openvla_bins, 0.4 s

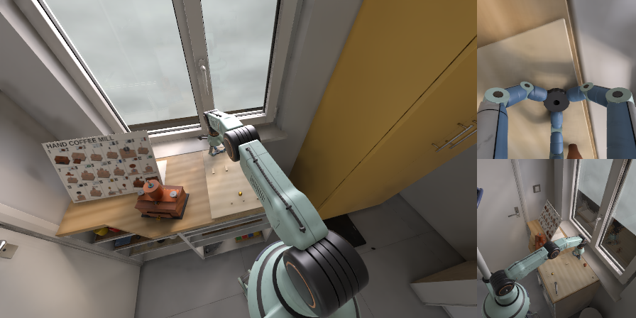R -131 -42 990, 1 66 75, 54 -64 55, 31, tips 0 -23 133, 20 12 132, -20 12 133. Base. Camera 733, 0 -65 -76

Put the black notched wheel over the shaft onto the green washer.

128 128 128 128 128 128 25 128 129 126 125 126 125 134 124 125 128 128 128
